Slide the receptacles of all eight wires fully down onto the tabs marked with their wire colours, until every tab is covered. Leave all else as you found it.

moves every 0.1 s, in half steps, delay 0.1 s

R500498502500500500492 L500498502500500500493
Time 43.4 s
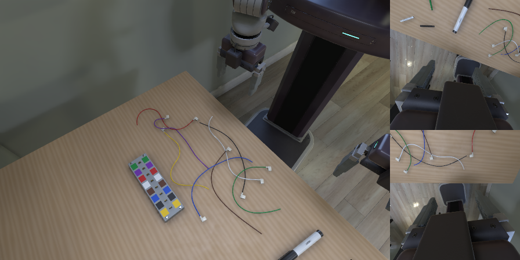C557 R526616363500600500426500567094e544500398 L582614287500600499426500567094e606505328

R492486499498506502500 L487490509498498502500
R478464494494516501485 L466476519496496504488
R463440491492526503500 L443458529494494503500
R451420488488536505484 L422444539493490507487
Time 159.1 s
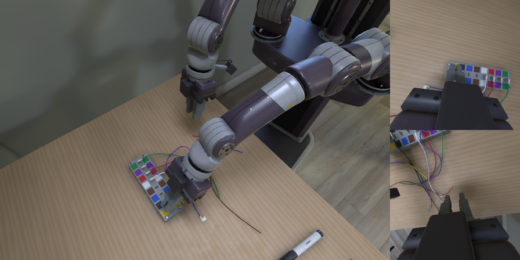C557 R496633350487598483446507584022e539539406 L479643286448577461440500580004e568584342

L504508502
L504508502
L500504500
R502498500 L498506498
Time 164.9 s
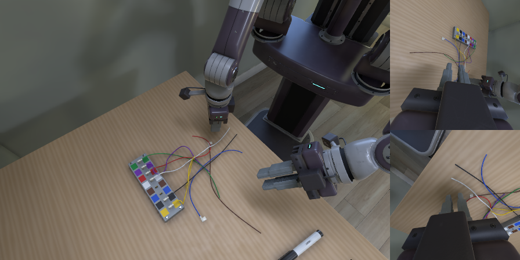C557 R512649349500600500505500400016e539547395 L534620294424564507457442569017e610544338

R508528501500490500500 L500498502
R504524500
R500518500
R500510498
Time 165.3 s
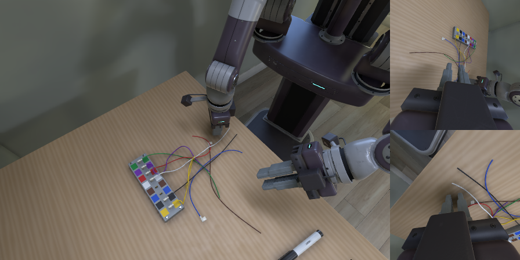C557 R514655349500600501510501401016e538550392 L534620294424564507457442569017e610544338

R501502488
R504498476498500500503
R505500468
R505500466
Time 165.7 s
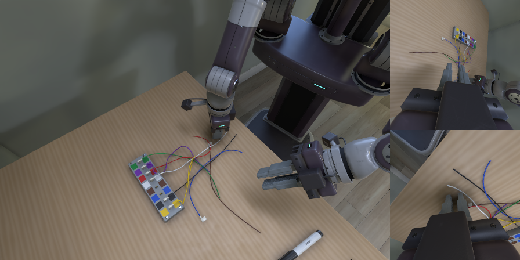C557 R514656345500600500511500401019e538552390 L534620294424564506457442569017e610544338

R505500470
R502500476
R497500484
R495500492
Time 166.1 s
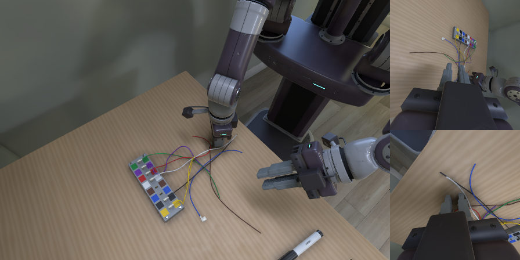C557 R514656339500600500510500401019e539555387 L534620294424564506457442569017e610544338

R492500497
R490502499
hold
hold
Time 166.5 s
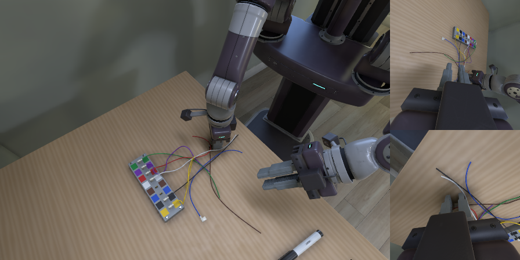C557 R513656338501600500511500401019e538556387 L534620294424564507457442569017e610544338

hold
R498502504500500500489
hold
hold
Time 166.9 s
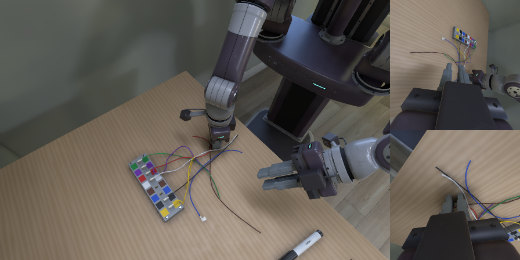C557 R513656338501600500510500401008e538556387 L534620294424564507457442569017e610544338

hold
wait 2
R512498525 L488496521500504500500
R524492546500504500500 L474496544500510500500
R530482551496526500500 L460494567500518500500
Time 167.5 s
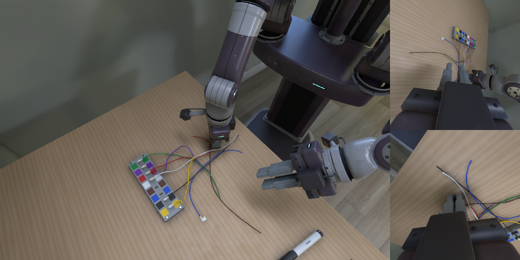C557 R514656341501600500510500401009e539552389 L532620297424564508458442570017e608543340

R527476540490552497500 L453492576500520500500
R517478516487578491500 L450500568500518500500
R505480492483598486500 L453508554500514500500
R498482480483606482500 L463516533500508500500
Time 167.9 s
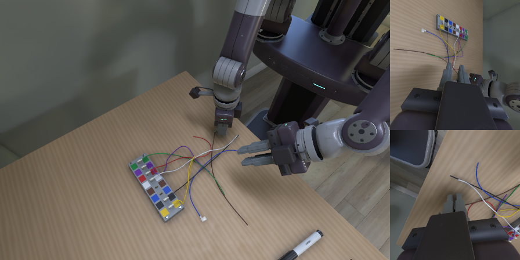C557 R519652347502600491466492406009e541546396 L522620311426565518467442575017e603544343

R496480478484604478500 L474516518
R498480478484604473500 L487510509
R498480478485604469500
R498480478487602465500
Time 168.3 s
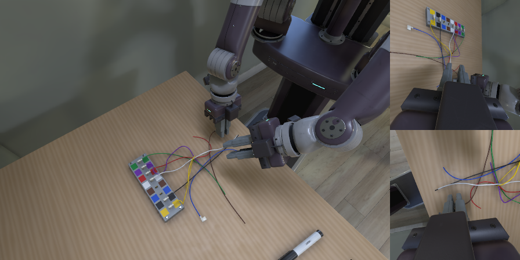C557 R518648342506597475409496459009e540544399 L517622315426565520469442575017e600546343

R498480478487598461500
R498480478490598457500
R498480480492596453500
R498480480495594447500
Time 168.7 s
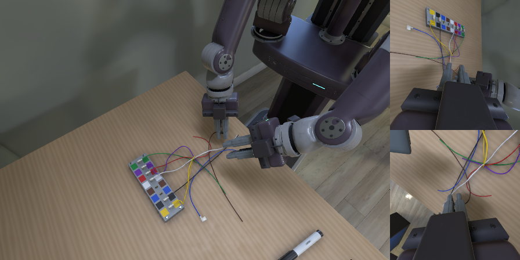C557 R517644336512591459412529539009e539543401 L517622315426565520469442575017e600546343

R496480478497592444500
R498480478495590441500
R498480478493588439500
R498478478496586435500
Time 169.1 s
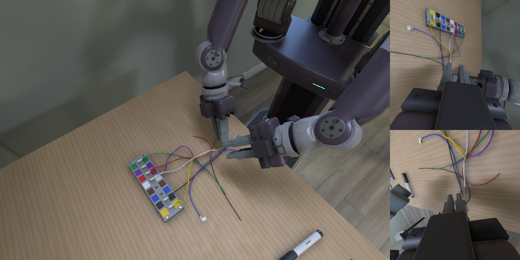C557 R516640332517584448465554576009e536544402 L517622314426565520469442575017e600546343

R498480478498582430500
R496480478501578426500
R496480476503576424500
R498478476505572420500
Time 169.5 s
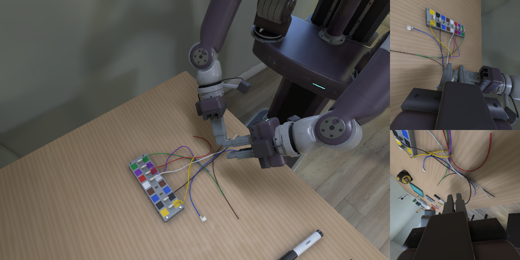C557 R516636327523573436543552574009e533545402 L517622315426565520469442575017e600546343

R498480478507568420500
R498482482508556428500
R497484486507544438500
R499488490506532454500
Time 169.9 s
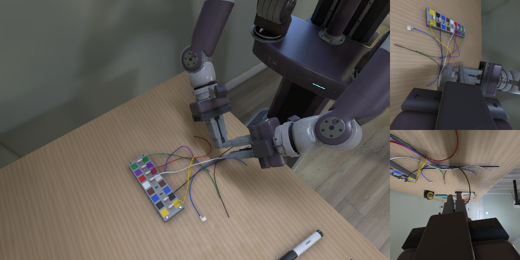C557 R515632322529562427589510544009e530547401 L517622315426565520469442575017e600546343

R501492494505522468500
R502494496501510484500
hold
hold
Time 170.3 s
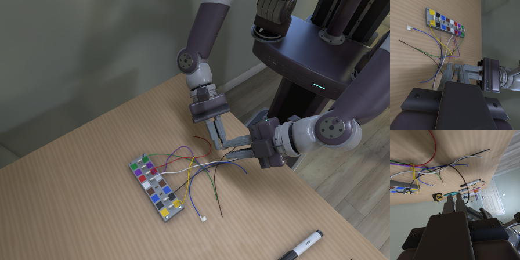C557 R515631321531558425594490532009e529548400 L517622315426565520469442575017e600546343

hold
L494502503500500500504
L487506507502502498500
L485510507
L488510505500500500500
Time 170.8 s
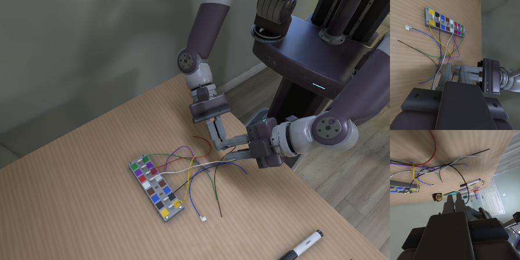C557 R515631321531558425594490532009e529548400 L515624315427565521469441575021e598547342

L492506503
R502498502 L496504504
hold
hold
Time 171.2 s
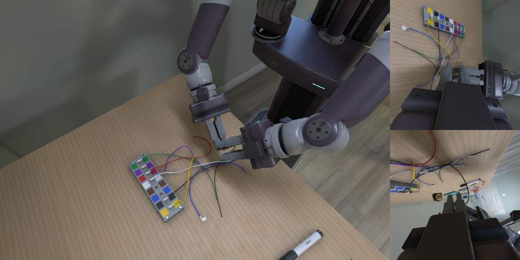C557 R515631321531558425594490532009e529548400 L513625316427565520469442575021e597548342

L502498502500500500479
hold
hold
hold
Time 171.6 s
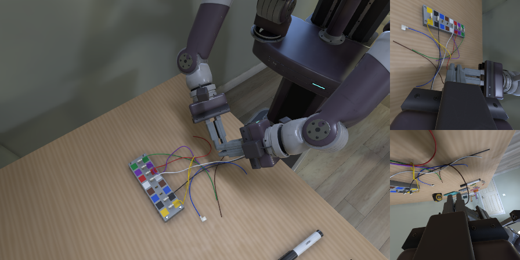C557 R515631321531558425594490532009e529548400 L513625316427565521469442575004e597548342

hold
hold
R502498500500500500510
hold
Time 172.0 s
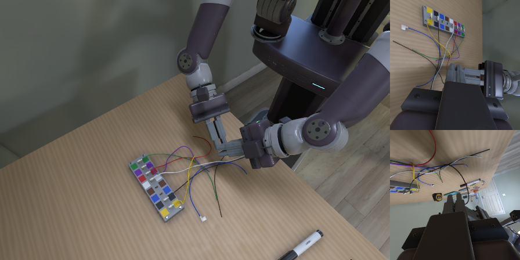C557 R515631321531558425594490532019e529548400 L513625316427565521469442575004e597548342

hold
R500498502
R497498514500500502500
R489496537499498508500
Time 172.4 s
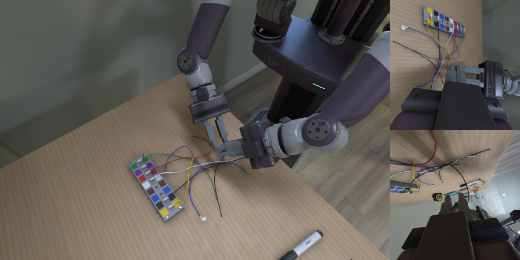C557 R514631322531558425594491532019e529548401 L513625316427565521469442575004e597548342

R481500553500490524500 L490502497496498498500
R475506554502476550500 L469508491487494493500
R471512552506464569500 L447516483479490488500
R469512554511456575500 L434518476475488484500
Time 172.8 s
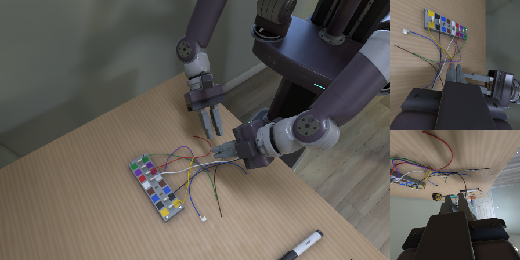C557 R509632332522568430587520546019e530543407 L507628314430570513464449578004e593550343

R469512554516450574500 L426520473474486482500
R471514554520444570500 L424518473472486481500
R471514554524438566503 L422518473467486483500
R471512554529436561500 L422518473465486489500
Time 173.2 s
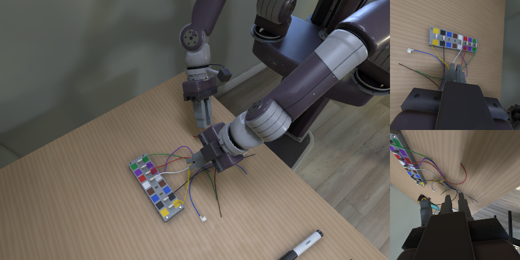C557 R503635344508584446543547577022e534539410 L491632308441580492450472582004e580559345

R469512554531432557500 L422520473462486497500
R469512554529428553500 L422520473462488501500
R469514554532424547500 L430522476466488501500
R471512554537424539500 L442528479472490502500
